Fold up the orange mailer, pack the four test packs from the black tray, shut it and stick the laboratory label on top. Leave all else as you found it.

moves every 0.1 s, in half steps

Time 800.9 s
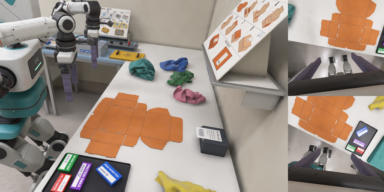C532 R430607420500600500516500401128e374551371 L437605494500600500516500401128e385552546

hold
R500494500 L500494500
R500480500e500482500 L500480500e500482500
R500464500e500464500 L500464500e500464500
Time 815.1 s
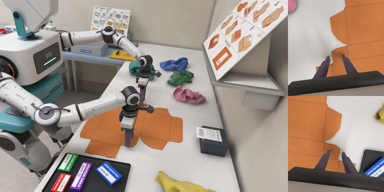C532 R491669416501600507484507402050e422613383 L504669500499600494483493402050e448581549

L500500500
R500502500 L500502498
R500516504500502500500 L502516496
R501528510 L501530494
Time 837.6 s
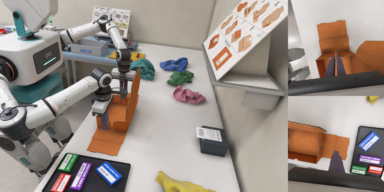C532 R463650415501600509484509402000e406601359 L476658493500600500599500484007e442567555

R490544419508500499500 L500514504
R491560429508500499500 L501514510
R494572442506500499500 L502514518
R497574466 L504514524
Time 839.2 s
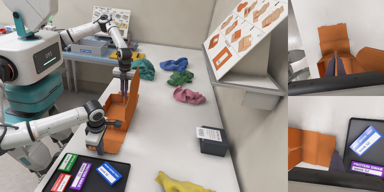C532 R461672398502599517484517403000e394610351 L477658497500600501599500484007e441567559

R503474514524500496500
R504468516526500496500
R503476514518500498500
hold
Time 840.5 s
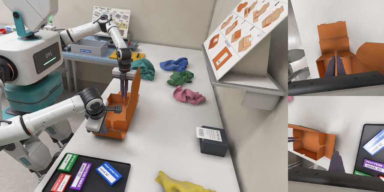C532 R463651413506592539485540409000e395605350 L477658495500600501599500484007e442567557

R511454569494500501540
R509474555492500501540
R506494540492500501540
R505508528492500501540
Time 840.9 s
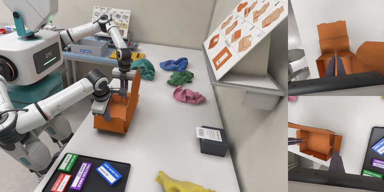C532 R465644425506594534485534407000e404602357 L477658495500600500599500484007e442567557

R504514524492500501540
R505518530494500503540
R506522538498500502540
R508532541500500500532
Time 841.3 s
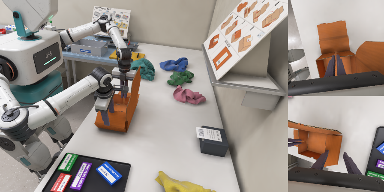C532 R466648431505595530485530406073e409603362 L477658495500600500599500484007e442567557

R508538541
R505544536
R505544530500500500470
R505534530492500503500
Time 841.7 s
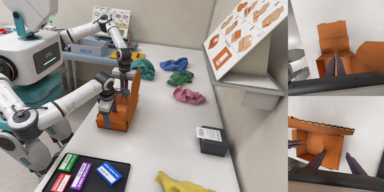C532 R467655438505595530484531406084e412607366 L477658495500600500599500484007e442567557

R505524532484500504462
R504530520478498502500
R502540504474498503460
R501546494472500505474
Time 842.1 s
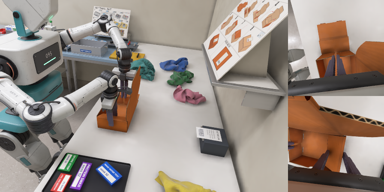C532 R468663443503599516485516402047e419606375 L477658495501600500599499484007e442567557

R499544492476500504500
R499528492484500504500
R499510490488500501465
R501502488492500501500
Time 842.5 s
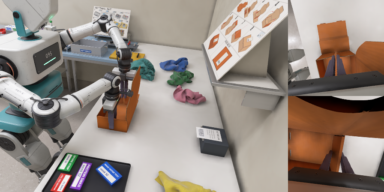C532 R467669441500600502484502401026e422606380 L477658495500600500599500484007e442567557

R501498490496500500500
R501500490
R501500494496500500500
R502498496
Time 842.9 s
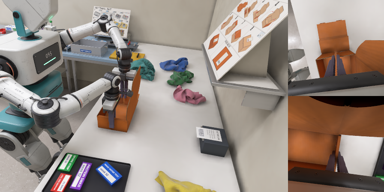C532 R467668440500600500484500401009e422605380 L477658495500600500599500484007e442567557

hold
hold
R502510496 L498494502e496490500
R500520496 L494474501498498500500
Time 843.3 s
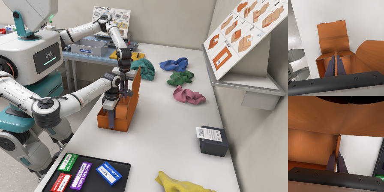C532 R467668440500600500484500401009e422605380 L476657495500600500599500484008e441566557

R500524496 L476454482484492498500
R500530496 L454446464470484497492
L447458447457478496500
R500530496 L449476431449474497500
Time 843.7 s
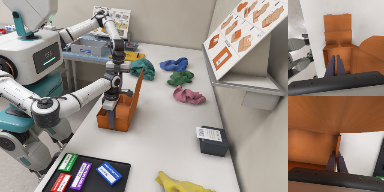C532 R467668440501600500484500401009e422605380 L467647488504598480600495495008e435563568

L460490415445474497500e477522552
L473498404443474495500e487520531
L483502407449476497500
L490504417458478498500
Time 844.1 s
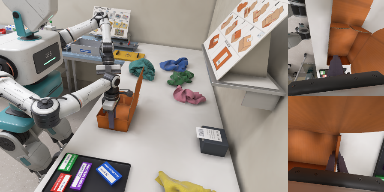C532 R467669440501600500484500401009e422606380 L460646469514583446598495517000e433567575

L492508418462482498500
L488514413468486497500e536556478
L487518409474488499500e547594469
L494516416482490498500e543584462
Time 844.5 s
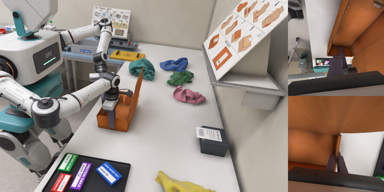C532 R467669440501600500484500401009e422606380 L456648454521569431596499527000e440578569

L497516430490494499500e533554451
L500512456e521526464
Le507510487
hold
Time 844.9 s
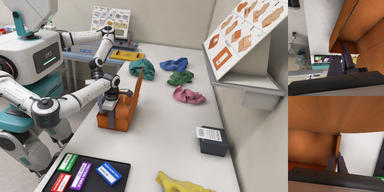C532 R467669440501600500484500401009e422606380 L455650441524564427595500531000e444585562

hold
hold
hold
L504504500
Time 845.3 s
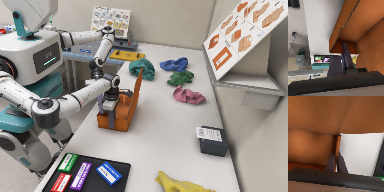C532 R467669440501600500484500401009e422606380 L455650441524564427595500531000e444585562

L506504499
L506504499
hold
hold
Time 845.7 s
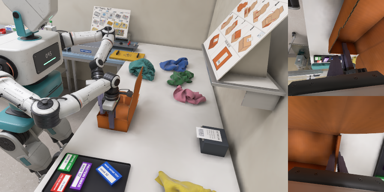C532 R467669440501600500484500401009e422606380 L455650441524564427595500531000e444585562

L502514500
L502524500
L504528500
L504528500
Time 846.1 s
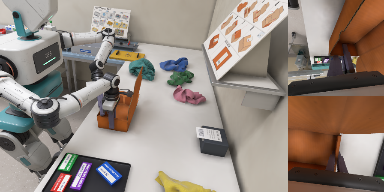C532 R467669440501600500484500401009e422606380 L455653441524563426595500530000e444588563

L504532498
R500524498500500502503 L504532498
L504530498
L504530498
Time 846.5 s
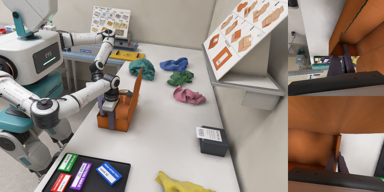C532 R467671439500600500484500401012e421606379 L455653441524562425595500530000e444590563

R500520498
hold
R502502500500500502497
hold
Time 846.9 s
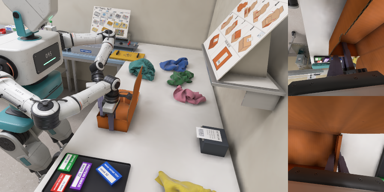C532 R467672439500600500484500401012e421607380 L455653441523562425595500530000e444590563

R502502500500500500500
hold
hold
hold
L504514502
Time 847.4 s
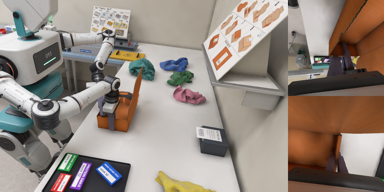C532 R467672439500600500484500401010e421607380 L455653441524562425595500530000e444590563

R502502500498500500497 L505496510508500501500
R502502498498500500505 L510478543510506497500e481432528
L514466577509514493500
L511468571507520493500
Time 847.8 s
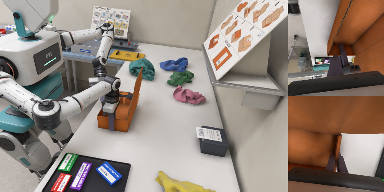C532 R467672439500600500484500401009e422607380 L457650447522565427596498527000e440578569

L509482549509524491500e467424515
L512488539511524489500e475452514
L512490537509524489500e481496528
L512490545511530487500e483542548
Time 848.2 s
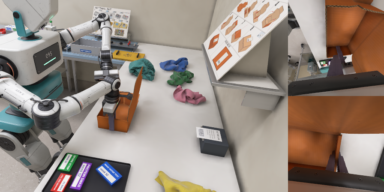C532 R467672439500600500484500401009e422607380 L460645460514569429599488508000e434569575

L514490557517540484500e483570556
L515490567518548482500e484556542
L515490573520552478500e485532528
L517490577520556476500e489512515
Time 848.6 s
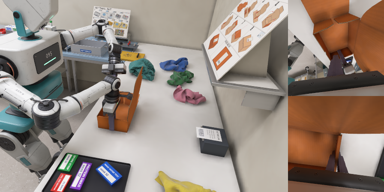C532 R467672439500600500484500401009e422607380 L463643473501576435593476473000e430580584

L520496580522558476500e495508509
L522502584522556476500e498502502
L527512588522556478500
L531518591522556478500
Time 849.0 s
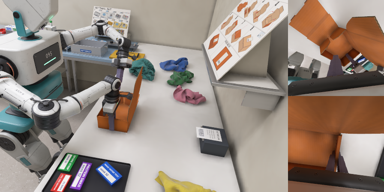C532 R467672439500600500484500401009e422607380 L468643492491586449568468434000e429581586

L531524593522556476500
L533524595522556476500
L533524593524556476500e496494502
L533526593524554476500e494494505
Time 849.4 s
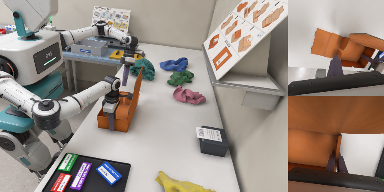C532 R467672439500600500484500401009e421607380 L476648512489594468529472409000e429582586

L533528595522554476500e491498509
L529536594520552478500
L526554582514540483500
L518572567507528489500
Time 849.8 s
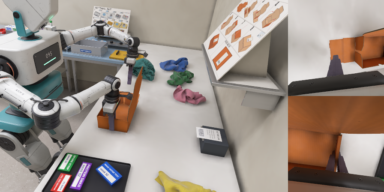C532 R467672439500600500484500401009e421607380 L482656531496598483491483402000e426584589

L511576547501514494500
L505564528
L501536512
hold
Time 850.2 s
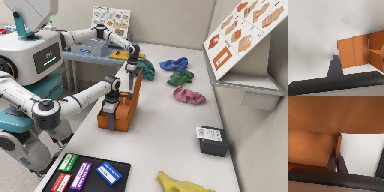C532 R467672439500600500484500401009e421607380 L484669539497599484484483403000e425589591

L502500500
L502500500498500500500
hold
L500500500
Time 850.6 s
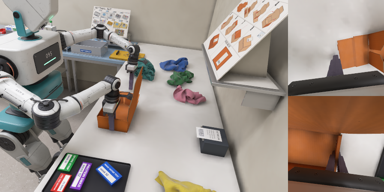C532 R467672439500600500484500401009e422607380 L484669539497598483484482403000e425589592

hold
hold
L498498498
L496496498
L498498500
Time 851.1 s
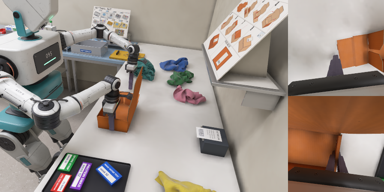C532 R467672439500600500484500401009e421607380 L484668538497598483484483403000e424589592

hold
hold
R500500500504500500500 L500510500
R500500500506500499500 L500518500
R500500500508500499500 L500518500
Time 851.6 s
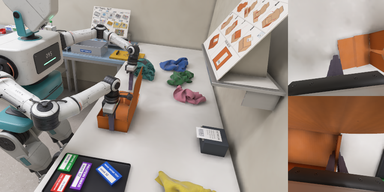C532 R467672439500600502484502401009e421607379 L484670539497598483484482403000e425589592

R500500500508500499500 L500512498500498500500
R500500500506500499500 L496502484496498500500
L495492468492500501500
R500500500498502500500 L497478470484500502500
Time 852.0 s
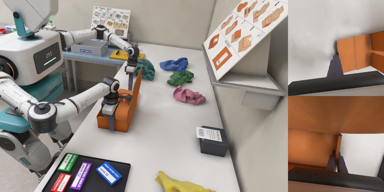C532 R467672439501600505485505401009e420608377 L483671535497598480485480403000e425590591

R500500502494502501500 L498464478476500502500
R501500508494500501500 L495444470470500505500
R501500508496500500500 L494428460472500505500e491488507
R501500506498500500500 L493422446482500502500e500476498
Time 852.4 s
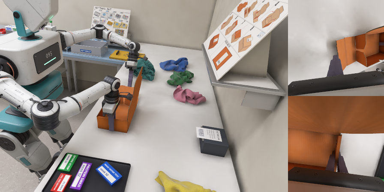C532 R467672439500600500484500401009e421607379 L482660530494593463486462408000e422589594

L492424434
L489434425502500500500
L489444423506502499540
L490468439508502499540
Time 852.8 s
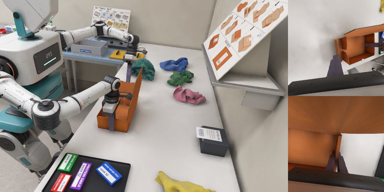C532 R467672439500600500484500401009e421607380 L480645515494593463485462409000e427583589

L494492460508500499540
L496508474508500499540
L498512476508500499540
L497516470506500499540
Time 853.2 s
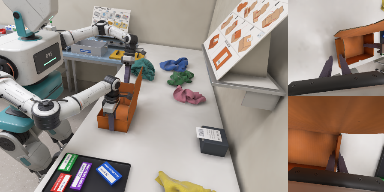C532 R467672439500600500484500401009e421607380 L479645509495595468485468407027e431581584

L494522462502500500540
L494532458500500500527
L494540460e518504478
L495544464
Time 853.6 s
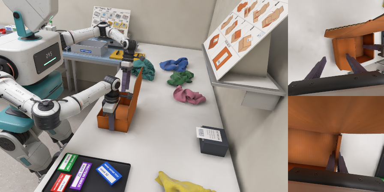C532 R467672439500600500484500401009e421607380 L477651499495595470485469406084e435582579

L495544470502500500470
L495534468508500499500
L495524466514500499462
L498528478522500496500
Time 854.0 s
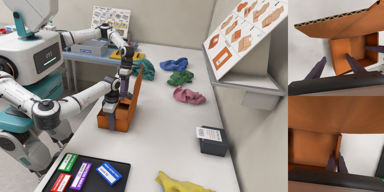C532 R467672439500600500484500401009e421607380 L476659493496597475485474404080e439582572

L502540496526500496462
L503544506526500497500
L501544506522500498500
L501528510518500498500
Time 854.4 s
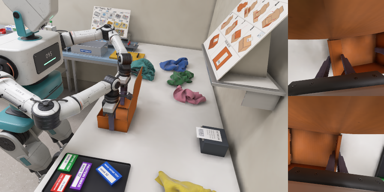C532 R467672439500600500484500401009e421607380 L476667492499600493484493402042e444582562

L501512512512500499465
L501502512508500499500
L501498510506500499500
L501498510
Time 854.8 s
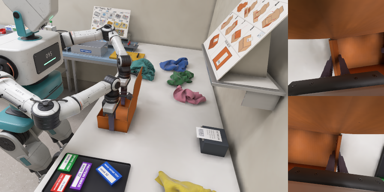C532 R467672439500600500484500401009e421607380 L476668494500600498484498401019e444581561

L501498510
hold
L502498502
hold
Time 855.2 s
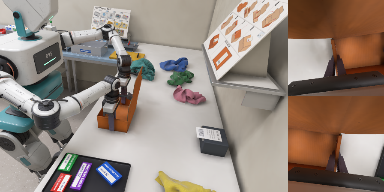C532 R467672439500600500484500401009e421607380 L477668496500600500484500401009e444581561

hold
hold
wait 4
R498500500500500500513 L500508500
R498498500 L500518500
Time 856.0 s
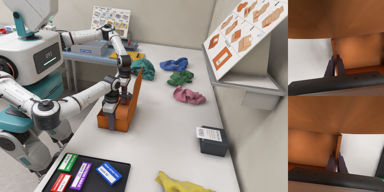C532 R467672439500600500484500401009e421607380 L477668496500600500484500401009e444581561

R500496500 L500524500
R500490500 L500530500
R496454500 L498530500
R494416503
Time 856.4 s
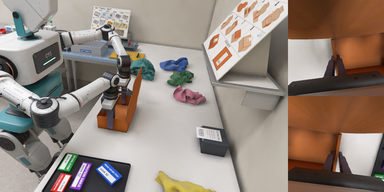C532 R466667439500600500484500401022e422605379 L477668496500600500484500401009e444582560

R491404511506510503500
R486414519513524507500 L498528502
R484442526519538508500
R485468534523548512478
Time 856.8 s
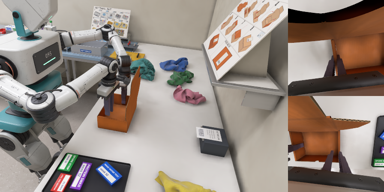C532 R462648444497599511463509407022e422598378 L477668496501600500484500401009e445582560

R488486539527552513500
R488492539527554513500
R488494539527554513500
R490494539527554513500
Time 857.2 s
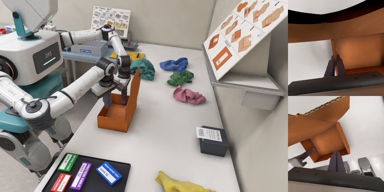C532 R459646453497595533429521433000e419603374 L477668496501600500484500401009e444582560

R492496541527554511500
R496498545527554511500
R500500546527552513500
R505500548527552513500
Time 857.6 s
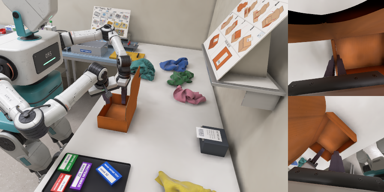C532 R458645462507586551407524471000e414609369 L477668496501600500484500401009e444582560

R507504550527554511500
R509504551527554511500
R509504553527554513500
R509506553527554513500
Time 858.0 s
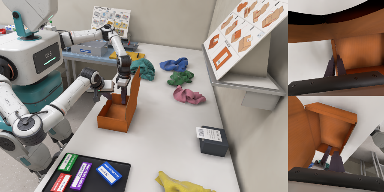C532 R460646474523576561403517515000e412615368 L477668496501600500484500401009e444582560

R509506553527554511500
R511506555527552511500
R513510569525550512500
R514516579521542510500
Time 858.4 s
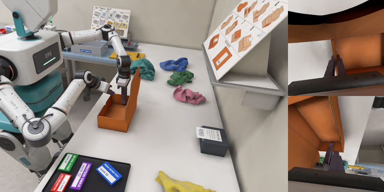C532 R462647488541566563415503552000e413624375 L477668496501600500484501401009e444582560

R513518575513526505500
R512518559
R507520533
R505526510
